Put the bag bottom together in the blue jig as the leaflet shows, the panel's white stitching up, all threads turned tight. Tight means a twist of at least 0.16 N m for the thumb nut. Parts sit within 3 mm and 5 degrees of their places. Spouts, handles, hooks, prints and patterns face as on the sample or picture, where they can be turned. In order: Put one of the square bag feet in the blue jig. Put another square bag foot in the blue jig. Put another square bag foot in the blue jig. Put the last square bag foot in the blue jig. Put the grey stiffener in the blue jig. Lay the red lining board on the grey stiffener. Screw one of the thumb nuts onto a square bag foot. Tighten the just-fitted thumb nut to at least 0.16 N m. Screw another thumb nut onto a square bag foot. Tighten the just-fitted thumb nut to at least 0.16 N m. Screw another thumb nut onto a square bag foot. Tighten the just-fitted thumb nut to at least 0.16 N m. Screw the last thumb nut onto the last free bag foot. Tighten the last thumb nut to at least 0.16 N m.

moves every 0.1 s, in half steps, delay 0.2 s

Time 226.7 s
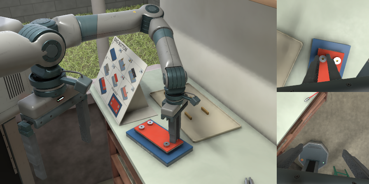C531 R452620380500600500444500417128e385547327 L524693482501600500440500420023e504596560

L493500502502654501500e506496489
L493500502502654501500
L492500504501654503500e505492491
L492498504501654503500
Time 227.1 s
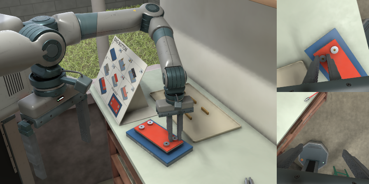C531 R452620380500600500444500417128e386546326 L524693482501600500400501491023e504595560

L492498504502654501500
L492498504502654501500
L492498504502656501500e506492489
L492498504502656501500
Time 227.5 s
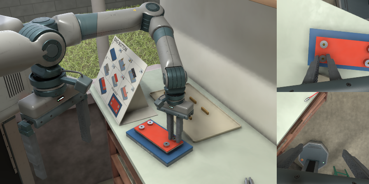C531 R452620380500600500444500417128e385546327 L524693482501600499426501568023e504594560

L492498504502654501500
L492498504502654501500
L492498506502654501500e505492491
L492498506502654501500
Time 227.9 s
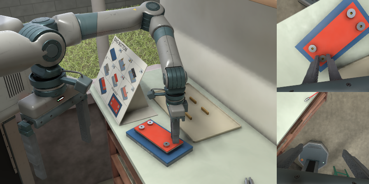C531 R452620380500600500444500417128e385546327 L524693482501600499501501600023e504593559

L492498506502654501500
L496498505502648501500
L497498501502610501500
L499500497
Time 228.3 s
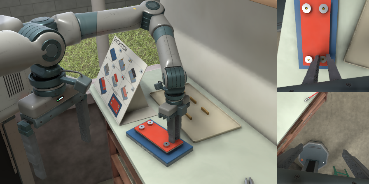C531 R452620380500600500444500417128e386546327 L523693482501600499574500567023e504592559

hold
hold
hold
L499498497
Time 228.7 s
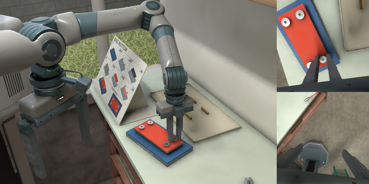C531 R452620380500600500444500417128e386546327 L524693483500600500593500536022e505592559

hold
hold
L499498497500502500510
L499498497500502500507
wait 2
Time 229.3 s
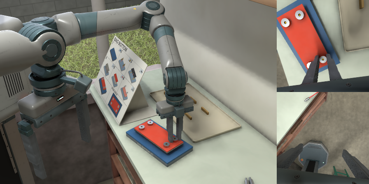C531 R452620380500600500444500417128e386546327 L524693482500600500593500536033e505592558

L498498499500480500500e504498493
L498498499500442500500
L498498499500404500500
L496496499500382500500e503500497
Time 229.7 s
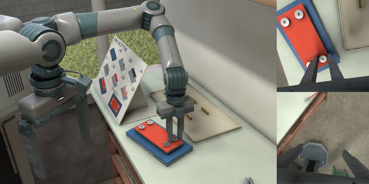C531 R452620380500600500444500417128e386546327 L524693482500600500593500536029e505592558

L498496499500372500500
L498494499501370498500
L498496499501370498500
L496496499500370500500e501506498
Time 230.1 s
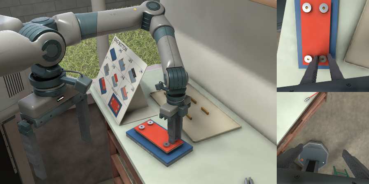C531 R452620380500600500444500417128e386546327 L524693482500600500559500581029e505592558

L496498499500390500500
L498498499500428500500
hold
hold
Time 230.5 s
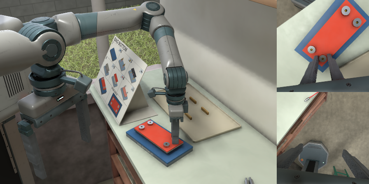C531 R452619380500600500444500417128e386546327 L524693482500600500494500600029e505593558

hold
hold
L496498499500500500470
hold
hold
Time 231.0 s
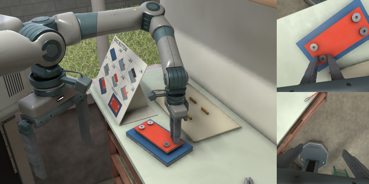C531 R452620380500600500444500417128e386546327 L524693482500600500479500598029e505593558

hold
L498498499500520500500
L498498499500558500500
L498498499500594500500e504494493
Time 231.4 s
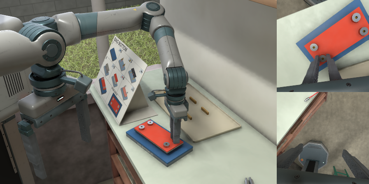C531 R452620380500600500444500417128e386546327 L524693482500600500479500598023e505593558

L496498501500618500500
L496498501500604500500
L496496501500570500500
hold
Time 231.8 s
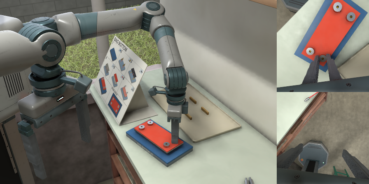C531 R452620380500600500444500417128e386546327 L524693482500600500525500597023e505593558

hold
hold
hold
L498496499500502500510
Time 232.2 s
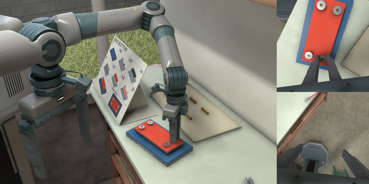C531 R452620380500600500444500417128e385546327 L524693482500600500545500589023e505592558

L498496499500502500508
hold
hold
hold
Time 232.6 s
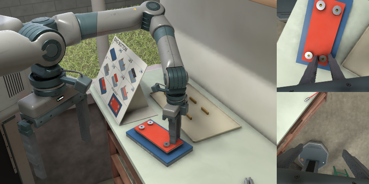C531 R452620380500600500444500417128e386546327 L524693482500600500546500589031e505592558

L497488501
L497476501
L496460501
L496446499
L498424499
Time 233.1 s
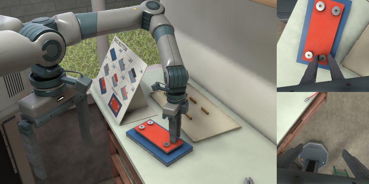C531 R452620380500600500444500417128e386546327 L524691482499600500546500589031e505592559

L498404499e492462510
Re502502501 L498394499e494458511
L496396501500500500540e493460508
L496414499500500500540
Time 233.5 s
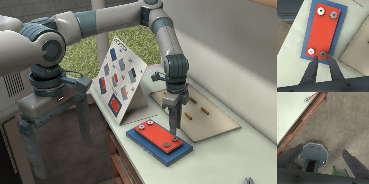C531 R452620380500600500444500417128e385547327 L524680482500600500546500589031e504588561

L496440501500500500540
L498466499500500500540
L498482499502500501540
L498492499502500501518
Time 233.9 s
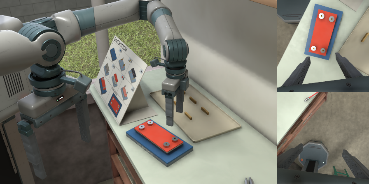C531 R452620380500600500444500417128e386546327 L524667482500600500546500589097e502583563

hold
hold
hold
hold
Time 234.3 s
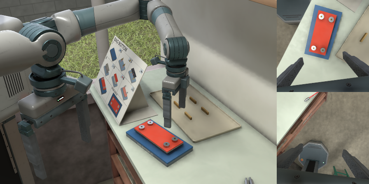C531 R452620380500600500444500417128e386546327 L524666482499600500546500589128e502582563

hold
hold
hold
hold
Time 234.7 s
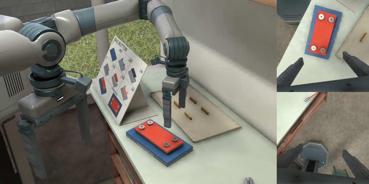C531 R452620380500600500444500417128e386546327 L524666482499600500546500589128e502582563

hold
hold
hold
hold
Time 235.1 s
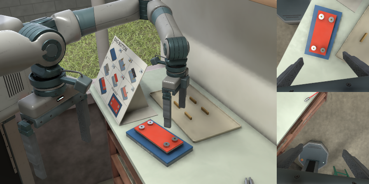C531 R452620380500600500444500417128e386546327 L524666482499600500546500589128e502582563

done
